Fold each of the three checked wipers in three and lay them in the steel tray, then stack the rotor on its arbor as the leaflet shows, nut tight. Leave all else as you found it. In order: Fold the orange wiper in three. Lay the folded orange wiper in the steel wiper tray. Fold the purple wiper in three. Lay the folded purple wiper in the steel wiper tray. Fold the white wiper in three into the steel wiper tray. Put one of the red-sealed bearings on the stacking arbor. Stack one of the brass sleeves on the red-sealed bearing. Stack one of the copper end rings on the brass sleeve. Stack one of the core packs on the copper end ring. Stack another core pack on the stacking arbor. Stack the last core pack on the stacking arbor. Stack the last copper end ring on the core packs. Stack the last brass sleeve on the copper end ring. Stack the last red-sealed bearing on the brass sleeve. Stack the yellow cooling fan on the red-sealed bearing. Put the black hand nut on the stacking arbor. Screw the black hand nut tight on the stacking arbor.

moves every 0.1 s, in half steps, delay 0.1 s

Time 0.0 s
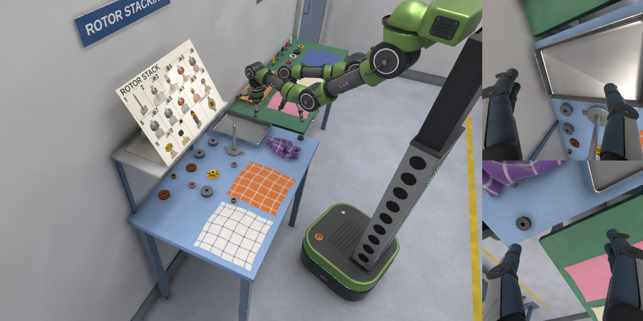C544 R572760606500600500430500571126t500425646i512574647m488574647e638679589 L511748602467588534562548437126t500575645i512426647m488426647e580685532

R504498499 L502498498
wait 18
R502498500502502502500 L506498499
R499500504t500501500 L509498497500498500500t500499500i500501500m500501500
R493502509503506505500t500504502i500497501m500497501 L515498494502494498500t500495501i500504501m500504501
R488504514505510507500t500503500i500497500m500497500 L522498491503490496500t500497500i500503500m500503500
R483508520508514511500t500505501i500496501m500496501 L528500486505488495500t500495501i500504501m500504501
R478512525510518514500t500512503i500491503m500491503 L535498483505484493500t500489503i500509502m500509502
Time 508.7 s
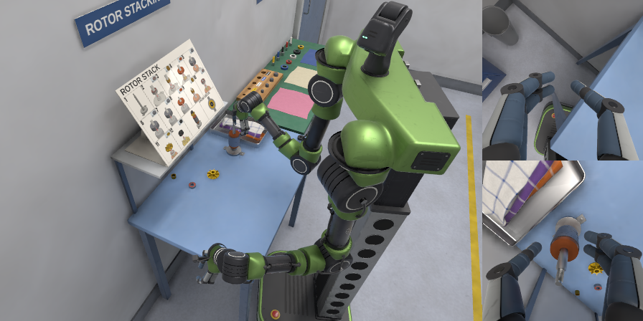C544 R500751561492599510550512414065t500459645i512541647m488540647e573737491 L471762376453588504486488598024t500521646i512480647m488480646e579737380

R524498502491518503500
R526498502490522502500
R528498502487526504500
R526498500485530504500t500501500i500499500m500499500
R526498500485532506500
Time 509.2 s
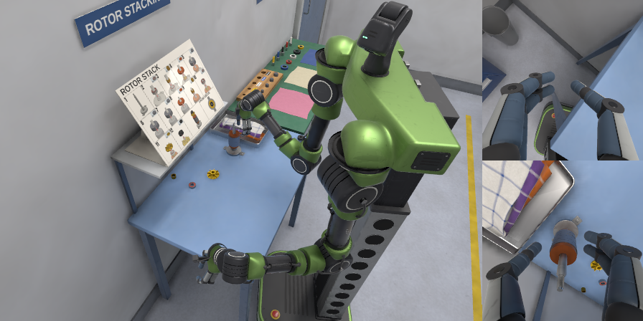C544 R505751561491600504537507407065t500459645i512541647m488540647e573737491 L471762376453588504486488598024t500521646i512480647m488480646e579737380

R524498500485532506500
R522498499485532506500
R518498499485532504500
R519498497485532504500i500499500
R517498495485532506500
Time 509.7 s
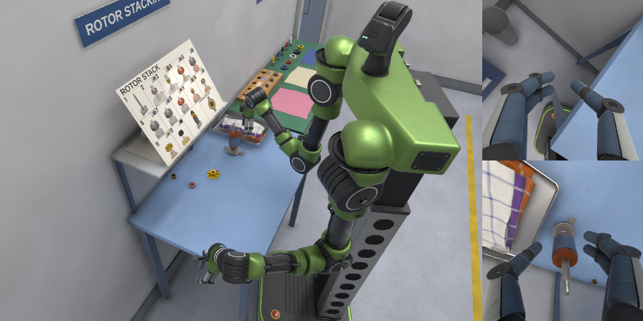C544 R509751561487599496515498401063t500459645i512540647m488540647e572737492 L471762376453588504486488598024t500521646i512480647m488480646e579737380

R513500482487528508500t500504500i500497500m500497500
R505504466490522513500t500503500i500497500
R493510438492518515500t500505500i500496500m500496500
R483516416493516517500t500503500m500497500
R473520403493514517500t500505499i500496499m500496499
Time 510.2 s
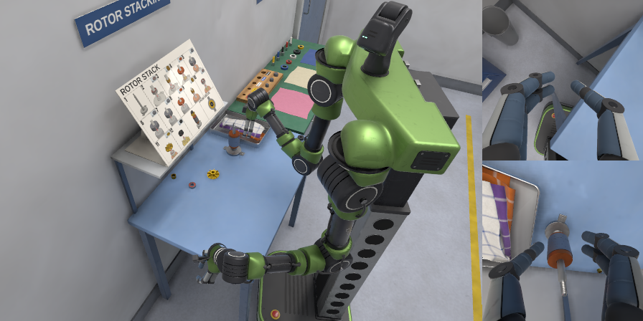C544 R509752554479597491498490400056t500463645i512536647m488537647e574737490 L471762376453588504486488598024t500521646i512480647m488480646e579737380

R465524401496514515500t500502500i500497500m500497500
R460526409496514514500t500504500i500497500m500497500
R454530416496514514500t500501500
R449532425496514512500t500504500i500497500m500497500
R444534430496514512500t500501500
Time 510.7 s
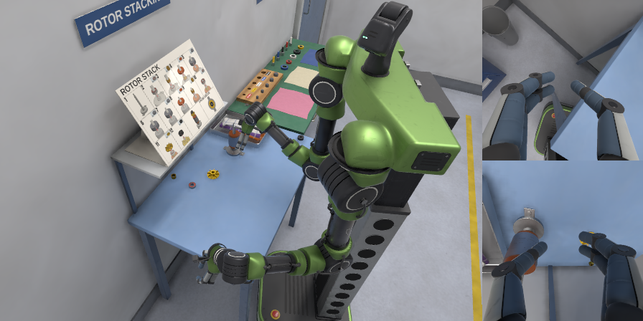C544 R501757536468594491489487401048t500467645i512533647m488532646e584737483 L471762375453588504486488598024t500521646i512480647m488480646e579737380

R439536436498514512500t500504500i500497500m500497500
R437536439498512512500t500500501m500498500
R434534443498512510500t500503500i500498500m500498500
R432532445499512508500t500501500i500499500m500499500
R429530448499512506500t500500499
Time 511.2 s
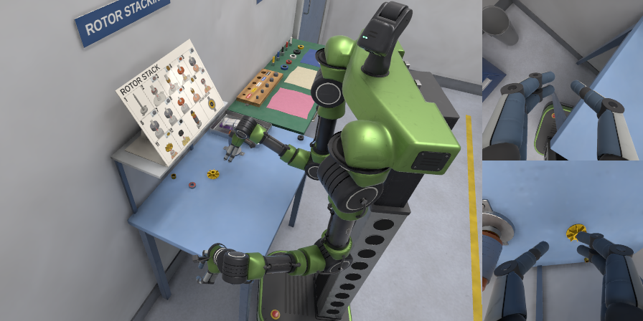C544 R488765523461592493481485403042t500471645i512529647m488529646e585737484 L471762375453588504486488598024t500521646i512480647m488480646e579737380

R424530454499512504500t500501500
R420530457498510502500t500499500i500499500m500499500
R415530460500510502500i500499500m500500501
R414528464500510502500t500503500i500497500m500497500
R414524468500510502500t500501500i500498500m500498500
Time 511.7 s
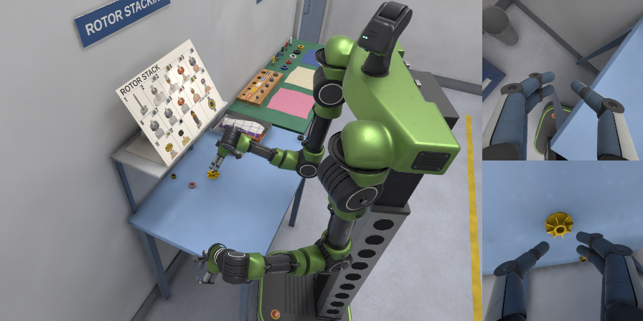C544 R472771514459591496474484405041t500471645i512529647m488529647e575737487 L471762376453588504486488598024t500521646i512480647m488480646e579737380

R413518474500510502500t500504499i500497499m500497499
R412514478500510502500t500500501i500499500m500499500
R412512482500510502500
R411508486
R410506490500506500500
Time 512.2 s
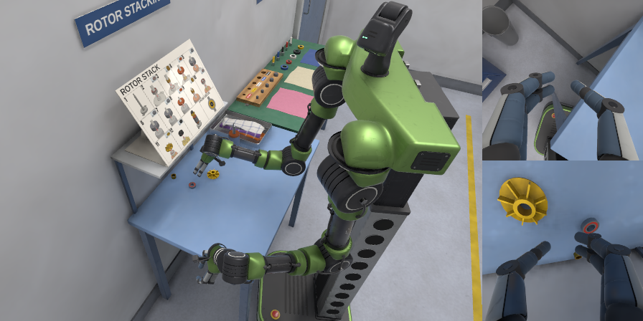C544 R454775509458591499467484407037t500472646i512526646m488527647e559735488 L471762375453588504486488598024t500521646i512480647m488480646e579737380

R410504494500506500500t500501499
R413504499
R417504499500504502500
R425502502500504502500
R433500504500504502500m500499500
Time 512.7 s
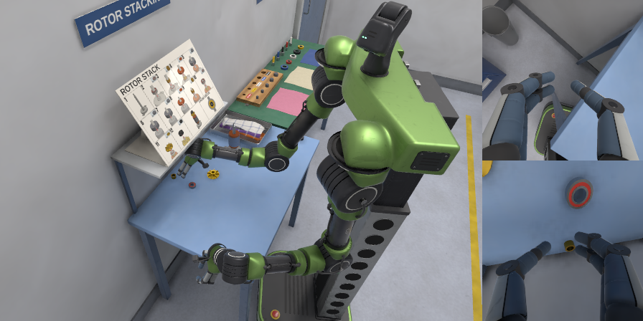C544 R436777508458591500464484408036t500473645i512526646m488527647e541730488 L471762375453588504486488598024t500521646i512480647m488480646e579737380

R443498505500504500500
R450498506
R459498506500502500500
R467498505
R477498504
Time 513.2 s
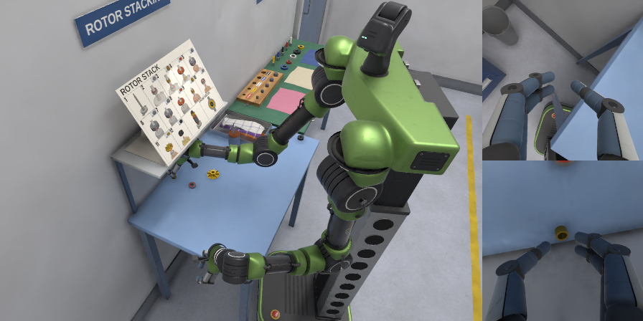C544 R425777509458591501462484409035t500473645i512526646m488526647e529723489 L471762375453588504486488598024t500521646i512480647m488480646e579737380

R485498504
hold
hold
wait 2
R502504500t500501500i500499500m500498500
R502508500t500505499i500496499m500496499
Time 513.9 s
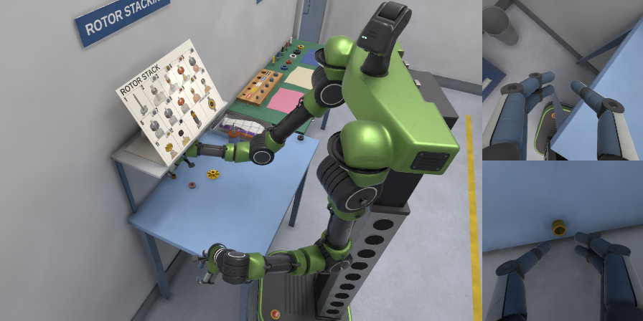C544 R422777510458591501462484409035t500473645i512526646m488526647e525721489 L471762375453588504486488598024t500521646i512480647m488480646e579737380

R502514502t500501500i500499500m500498500
R502518502500502500500t500505499i500496499m500496499
R502522502t500500501i500500501m500499500
R502522500t500504499i500497499m500497499
R502520500t500500501i500500501m500500501
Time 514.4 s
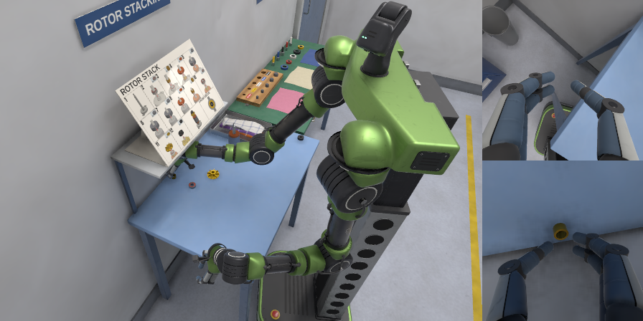C544 R422780510458591502461484409028t500477645i512523646m488522646e525721489 L471762375453588504486488598024t500521646i512480647m488480646e579737380

R502516500t500499501m500501501
R502510500t500498501i500500501
hold
hold
Ri500499500m500499500
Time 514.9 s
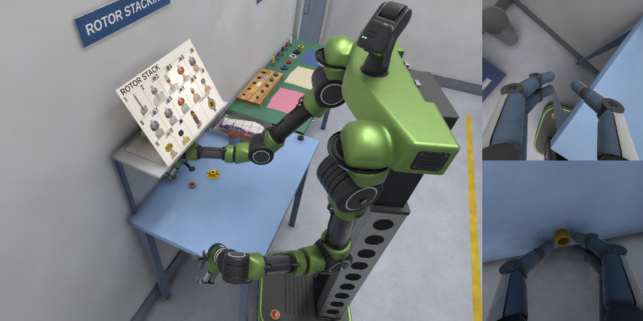C544 R422783510458591502461484409028t500477645i512523647m488522647e524721489 L471762375453588504486488598024t500521646i512480647m488480646e579737380

Rt500504499i500497499m500496499
Rt500508498i500494498m500494498
Rt500511496i500491497m500491497
Rt500511496i500491497m500491497
Ri500491498
hold
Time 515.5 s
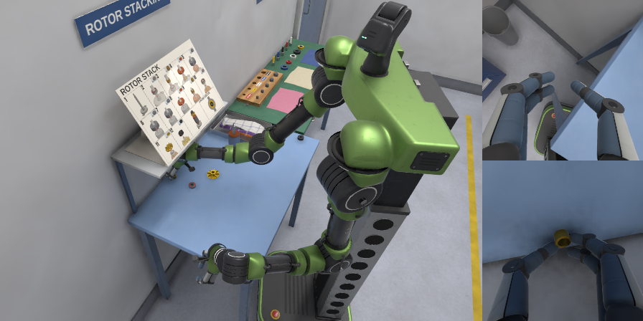C544 R422783510458591502461484409013t500485643i512519645m488513644e524721489 L471762375453588504486488598024t500521646i512480647m488480646e579737380

Ri500489497m500498500
Rt500506499
hold
Ri500488496m500498500
Rt500507498
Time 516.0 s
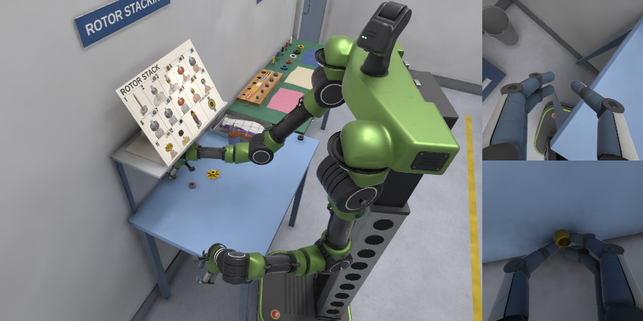C544 R422783510458591502461484409012t500486644i512519646m488510643e524721489 L471762375453588504486488598024t500521646i512480647m488480646e579737380

Rt500508497m500498500
hold
hold
hold
R502496500
R502494500i500487496
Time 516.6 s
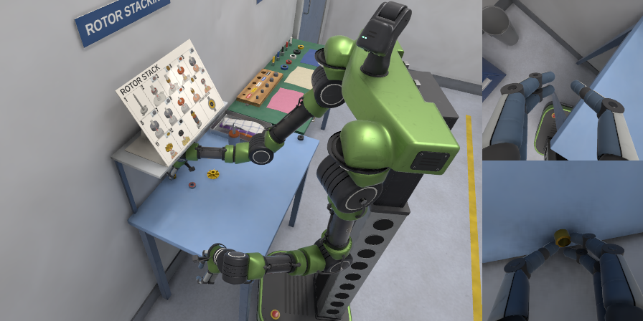C544 R422783510458591502461484409010t500486644i512519646m488508643e524721489 L471762375453588504486488598024t500521646i512480647m488480646e579737380

R502492500
R502488498
R502486498
R502482498
R502480500
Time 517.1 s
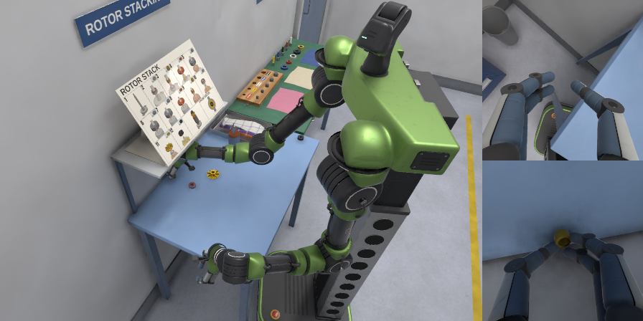C544 R422782510458591502461484409010t500486644i512519646m488508643e525721489 L471762375453588504486488598024t500521646i512480647m488480646e579737380

R502478500
R502476500
R502478500
R502484500
R502490500
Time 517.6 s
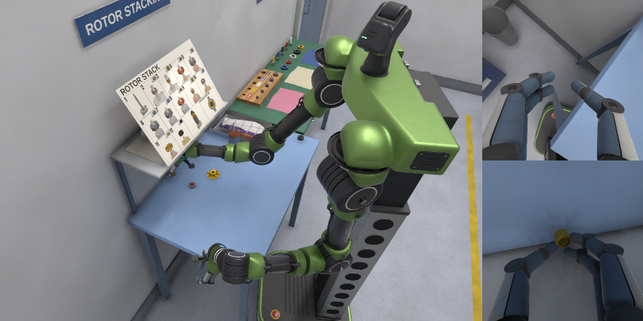C544 R422778510458591502461484409010t500486644i512519646m488508643e525721489 L471762375453588504486488598024t500521646i512480647m488480646e579737380

hold
hold
hold
R506498499
R510498500
R518498499498502500500
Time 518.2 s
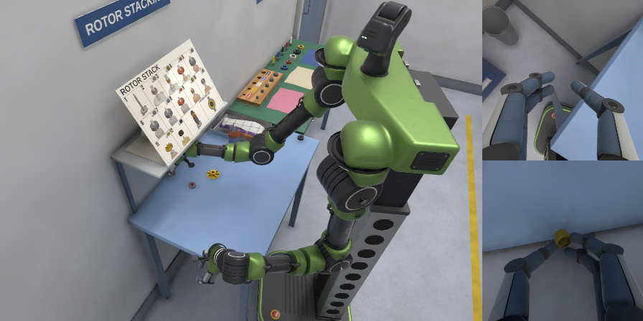C544 R422777510458591502461484409010t500486644i512519646m488508643e525721489 L471762375453588504486488598024t500521646i512480647m488480646e579737380

R525498498t500507498i500486495m500499500
R535498497498504502500
R545500497496506501500
R555500497496508499500
R563498498496508499500
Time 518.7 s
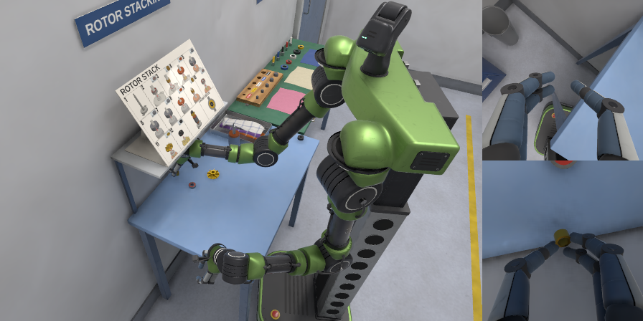C544 R427777509458591501459482410010t500486644i512518646m488507643e530724489 L471762375453588504486488598024t500521646i512480647m488480646e579737380

R573498499496510499500
R581500501494510499500
R585500503494512499500
R584500505494512499500
R584498509494510499500
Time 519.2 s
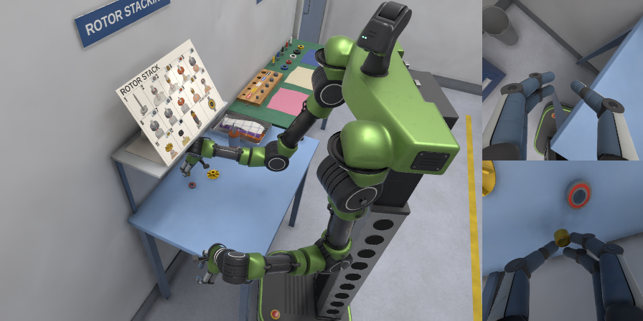C544 R441777509458591501453479414010t500486644i512518646m488507643e542730489 L471762375453588504486488598024t500521646i512480647m488480646e579737380

R583498511494508501500
R585494513496502499500
R584492517498496500500
R586486522500492500500
R585482524500490500500
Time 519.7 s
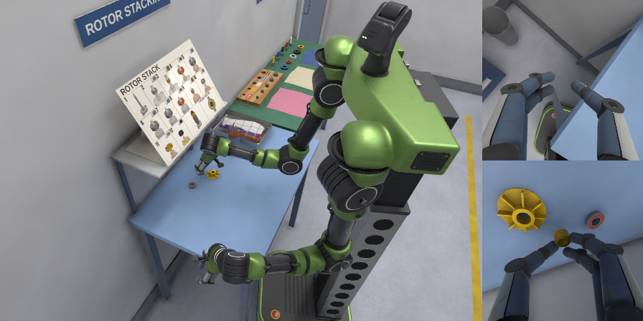C544 R458776512458591500450477417010t500486644i512518646m488507643e557735489 L471762375453588504486488598024t500521646i512480647m488480646e579737380

R585476527500490500500
R581472529500490500500
R576470532500490500500
R569468535500488500500
R563462536500488500500
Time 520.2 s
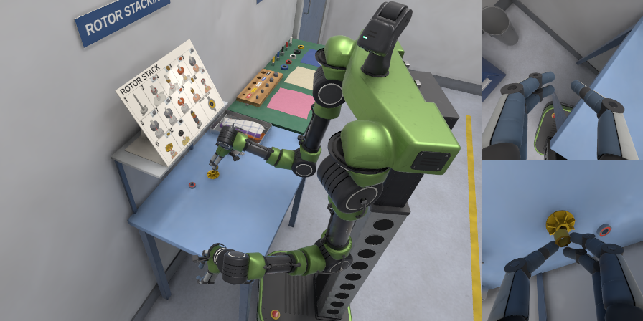C544 R474772517458591497456476413010t500486644i512518646m488507643e572737488 L471762375453588504486488598024t500521646i512480647m488480646e579737380

R559456536500488500500
R555450535500486498500
R553444537500486498500
R551436538500486500500
R548432540500486500500
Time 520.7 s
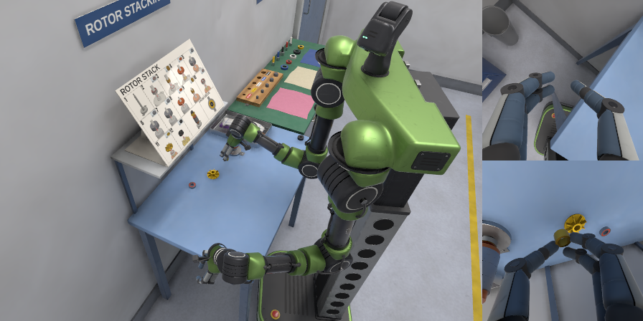C544 R486763525459591492464476410010t500486644i512518646m488507643e579737486 L471762376453588504486488598024t500521646i512480647m488480646e579737380

R544430541502486500500
R540432545502486500500
R535434548500486500500
R532434554500486500500
R529434559500486500500
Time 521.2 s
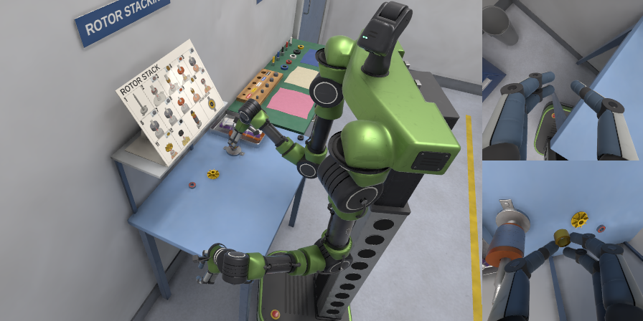C544 R494750533460591489473476407010t500486644i512518646m488507643e578737487 L471762375453588504486488598024t500521646i512480647m488480646e579737380

R527434563500488500500i500485495
R522440564500488500500
R516450563502488500500
R507466560502490500500
R498478554
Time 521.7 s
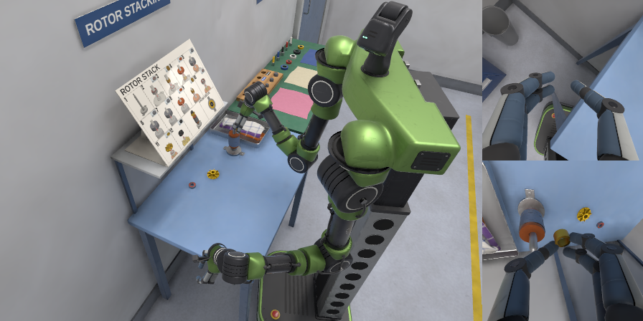C544 R499737546461591485482476405010t500485644i512518646m488507643e569737494 L471762376453588504486488598024t500521646i512480647m488480646e579737380

R486488550
R479492545
R476494539
R477496533
R482498524
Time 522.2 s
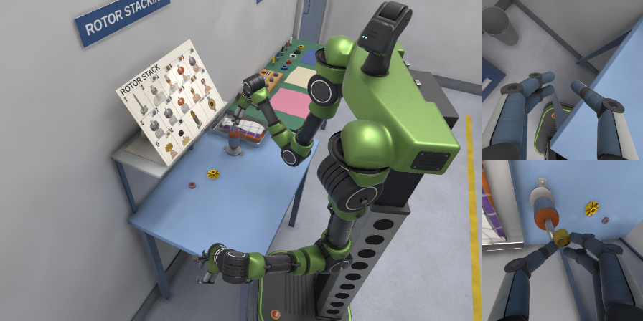C544 R496735556461591484484476404010t500485644i512518646m488507643e562735502 L471762376453588504486488598024t500521646i512480647m488480646e579737380

R490498515
R495498507
hold
R500498500
hold
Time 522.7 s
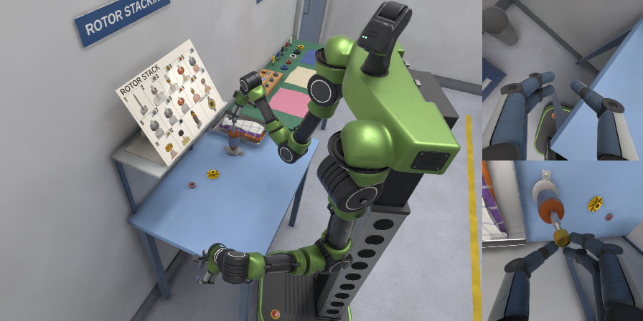C544 R493735559461591484484477404010t500485644i512518646m488507643e560734504 L471762376453588504486488598024t500521646i512480647m488480646e579737380

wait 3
R502502498502500500500
R503506496506500501500
R503510496
R503512496
R502512498
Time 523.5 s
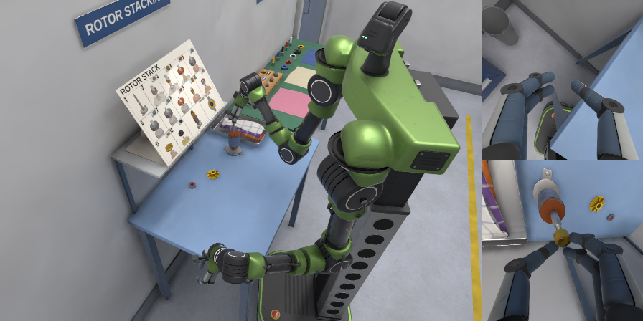C544 R493736559461591486484479404010t500485644i512518646m488507643e561734503 L471762376453588504486488598024t500521646i512480647m488480646e579737380

R502512498
R502512500
R502512498
R502510498
R502510498
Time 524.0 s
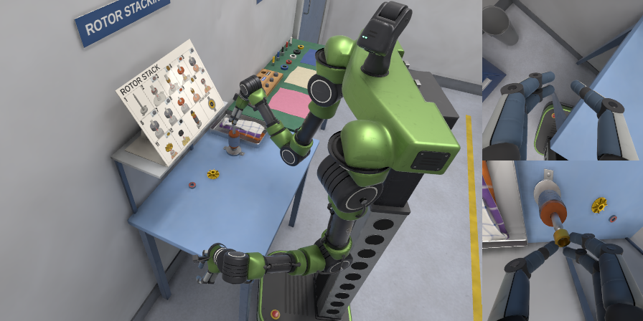C544 R493738559461591487484479403010t500485644i512518646m488507643e562735501 L471762376453588504486488598024t500521646i512480647m488480646e579737380

R500512498
R500512498
R502512498
R502510500
R502510500
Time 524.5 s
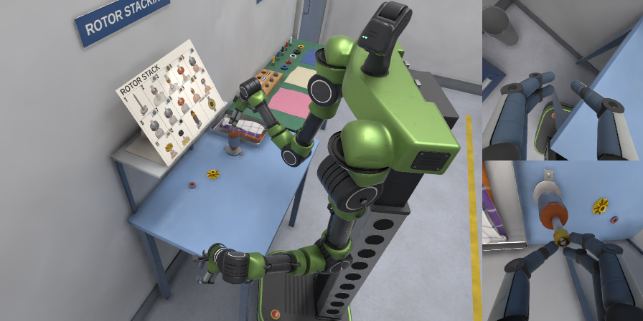C544 R493741559461591487484479404010t500485644i512518646m488507643e564735500 L471762376453588504486488598024t500521646i512480647m488480646e579737380

R502510500
R502512498
R502512498
R502512498
R502512498
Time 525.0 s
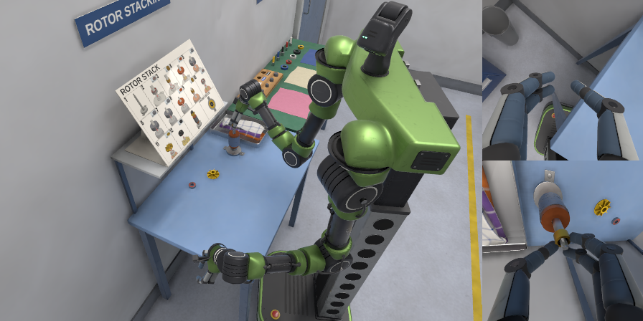C544 R493744559461591487484479404010t500485644i512518646m488507643e565736499 L471762376453588504486488598024t500521646i512480647m488480646e579737380

R502512498
R502512498
R502510500
R502510500
R502510500
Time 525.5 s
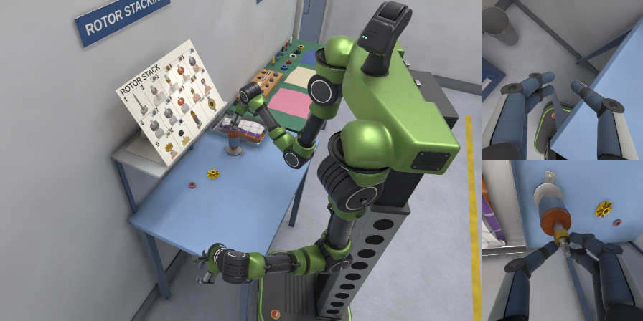C544 R493746559461591487484479404010t500485644i512518646m488507643e566736498 L471762376453588504486488598024t500521646i512480647m488480646e579737380

R502512498
R502512498
R502512498
R502512498
R502512498
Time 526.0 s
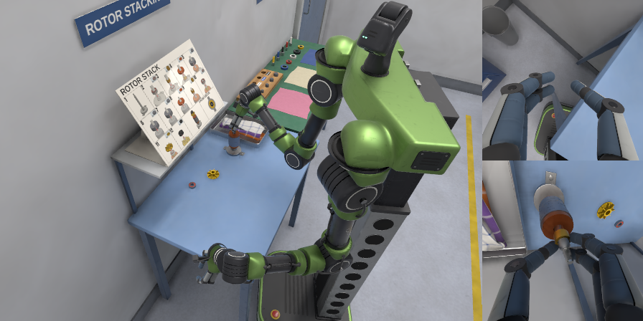C544 R493749559461591487484479403010t500485644i512518646m488507643e567736497 L471762376453588504486488598024t500521646i512480647m488480646e579737380

R502512500
R502510500
R502508500
R502506498
hold
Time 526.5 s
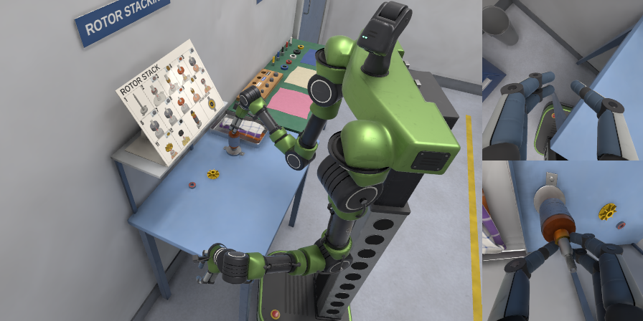C544 R493751559461591487484479404010t500485644i512518646m488507643e568736496 L471762376453588504486488598024t500521646i512480647m488480646e579737380

R500502498
R500502500
R500504500
hold
R502504498
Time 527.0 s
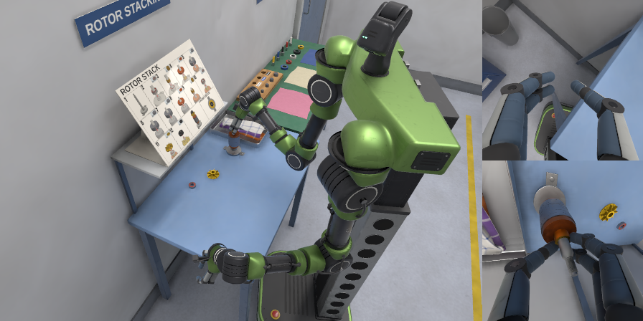C544 R493752559461591487484479403010t500485644i512518646m488507643e568736496 L471762376453588504486488598024t500521646i512480647m488480646e579737380

Ri500485494m500499500
R502506498
R502498498
hold
hold
hold
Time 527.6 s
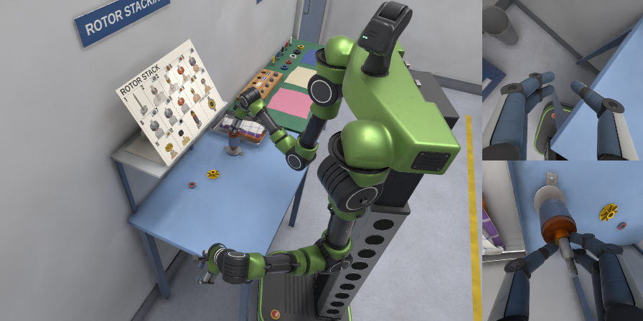C544 R493753559461591487484479403009t500485644i512518646m488506643e568736496 L471762376453588504486488598024t500521646i512480647m488480646e579737380

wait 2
Rt500505499i500491497
Rt500501500i500498500
Rt500499500i500501500m500501500
Rt500498500i500502500m500503500
hold
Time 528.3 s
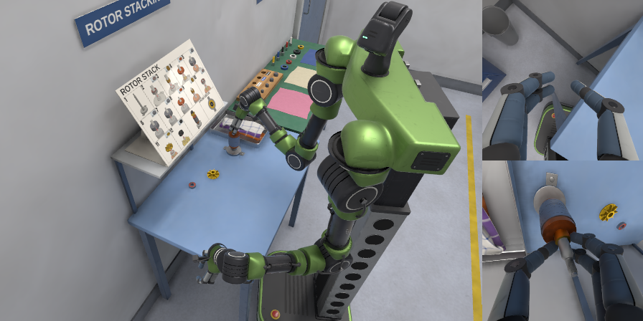C544 R493752559461591487484479403011t500484645i512519647m488506643e568736496 L471762376453588504486488598024t500521646i512480647m488480646e579737380

hold
R502498500t500494500i500504500m500508501
R502496500t500492501m500511502
R502494500t500489501i500506500m500512502
R502494498t500488501i500504500m500511502
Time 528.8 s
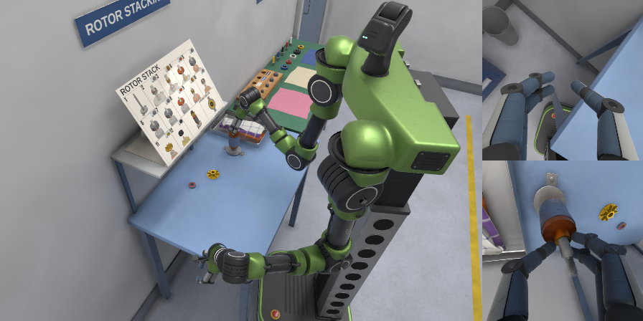C544 R493752559461591487484479403021t500480644i512523647m488514644e568736496 L471762376453588504486488598024t500521646i512480647m488480646e579737380

R502492498t500487501i500504500m500510502
R502492498t500491500i500504500m500508501
R502490500t500498500m500506501
R506492499t500502500
R514492498t500502500i500502500m500503500
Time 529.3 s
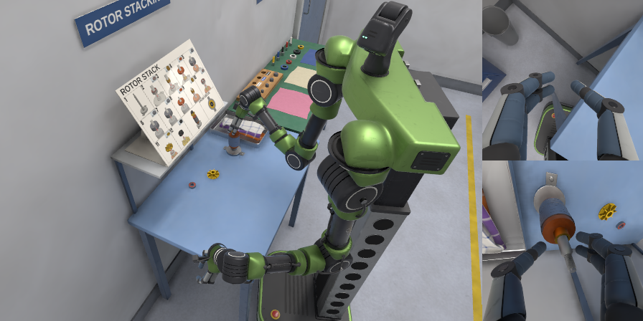C544 R493751559461591487484479403045t500466645i512529647m488528647e568736496 L471762376453588504486488598024t500521646i512480647m488480646e579737380

R527492498
R537490496500498500500t500499500i500502500m500503500
R542490492502496500500m500502500
R540492490502494500500
R528496492
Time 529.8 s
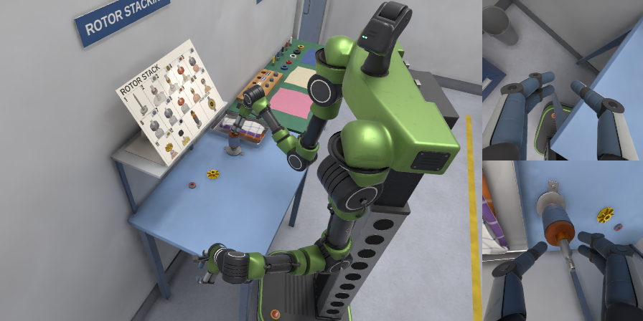C544 R498749559461591487485479403047t500467645i512531647m488532647e570737495 L471762376453588504486488598024t500521646i512480647m488480646e579737380

hold
hold
hold
hold
R516498488504490503500
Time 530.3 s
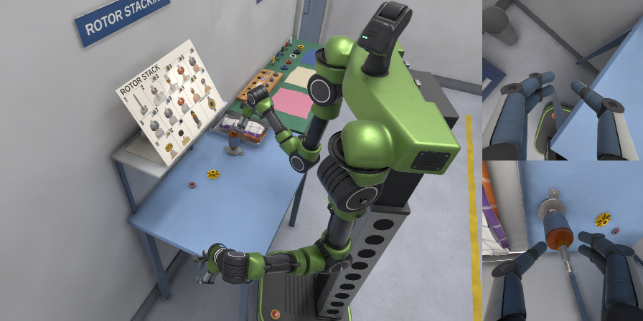C544 R501749558461591486487480403048t500467645i512532647m488532647e572737493 L471762376453588504486488598024t500521646i512480647m488480646e579737380

R530498478506480503500
R537500469510470504500
R534500467510468504500
R522500465510470502500
R508502465508474499500
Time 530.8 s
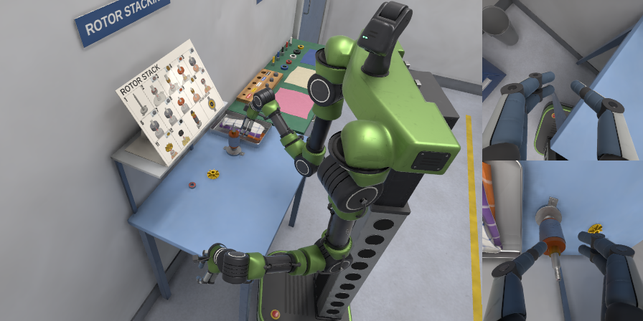C544 R506749553462591485503484401048t500467645i512532647m488532647e577737488 L471761376453588504486488598024t500521646i512480647m488480646e579737380

R489508454507482497500
R473514439505490495500
R459522423503496494500
R453528412503500494500
R449532409503500494500
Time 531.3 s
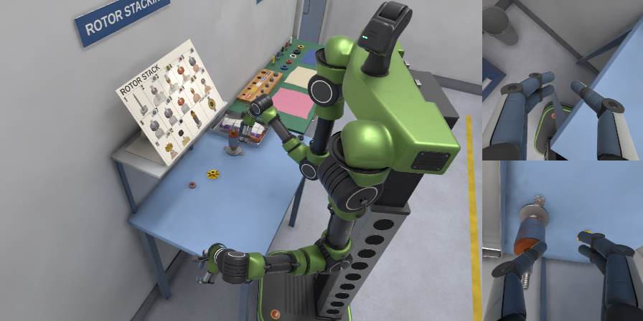C544 R502752542466593485512488401048t500467645i512532647m488532647e581737483 L471762376453588504486488598024t500521646i512480647m488480646e579737380

R449534411503500494500
R448536419501498494500
R447540427501496496500
R444544432501494496500
R441546438
